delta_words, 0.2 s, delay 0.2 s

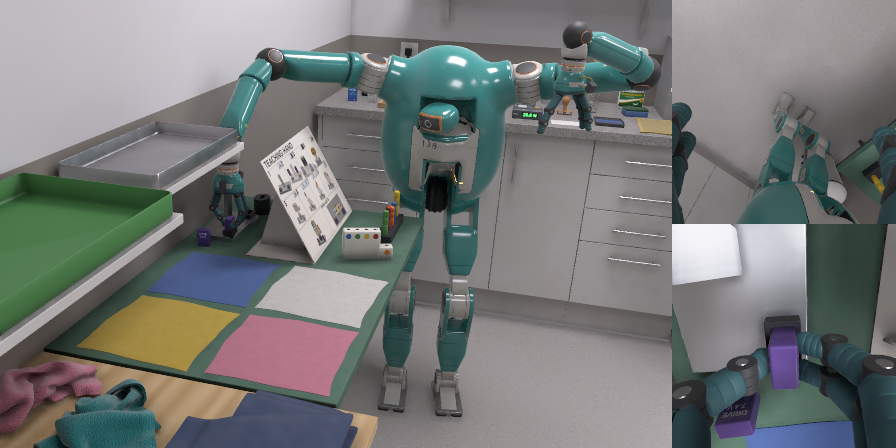R -275 725 1864, 0 100 1, 96 0 -27, 11, tips 0 -14 144, 12 14 145, -12 14 145. L 619 422 1858, 0 100 0, -91 0 -41, 126, tips 0 75 145, 12 -74 147, -12 -74 147. Base. Camera 776, 1 36 93, 100 -3 0

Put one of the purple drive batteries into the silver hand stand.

R down 1 tipaway 0 open 2t500498501i500502501m500502501 L left 1 up 1 near 1 tipaway 0 B500500500
